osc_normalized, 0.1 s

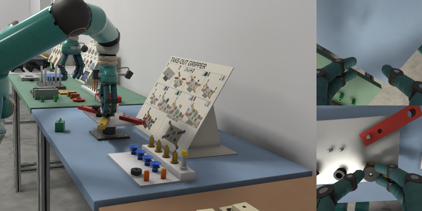R 466 -116 950, 0 0 -100, 12 -99 0, 17, tips 0 -17 145, 12 17 146, -12 17 146. L 392 335 1005, 0 0 -100, -78 -63 0, 41, tips 0 30 145, 12 -29 146, -12 -29 146. Base. Camera 250 -1367 1217, 29 94 -19, 96 -29 5

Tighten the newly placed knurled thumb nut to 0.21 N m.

[0.000, 0.000, 0.000, 0.000, 0.000, 0.000, 0.97, 0.000, 0.000, 0.000, 0.000, 0.000, 0.000, 0.000, 0.000, 0.000, 0.000, 0.000, 0.000, 0.000, 0.000, 0.000, 0.35, 0.000, 0.000, 0.000, 0.000, 0.000, 0.000, 0.000, 0.000, 0.000, 0.000, 0.000, 0.000]
